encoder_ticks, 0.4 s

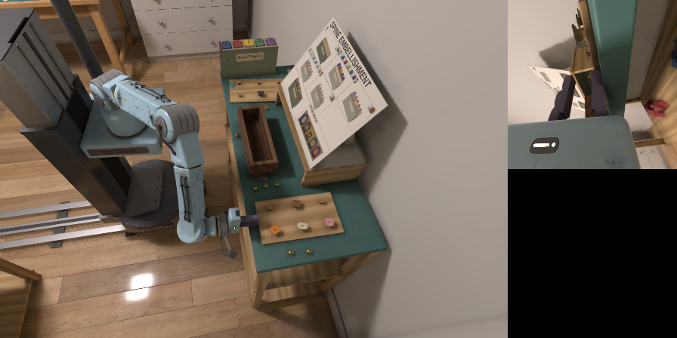R joints 45 68 -24 89 -20 -110 -23, 527 -472 814, 99 7 -9, -9 -1 -100, 26. Torso joints 457. Base. Camera 459 -832 1670, 8 55 -83, 99 -9 4
2563,2821,1777,3065,1820,801,1792,26,457,0,0,2048

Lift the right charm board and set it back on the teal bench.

2564,2810,1772,3077,1815,798,1791,26,457,0,0,2048
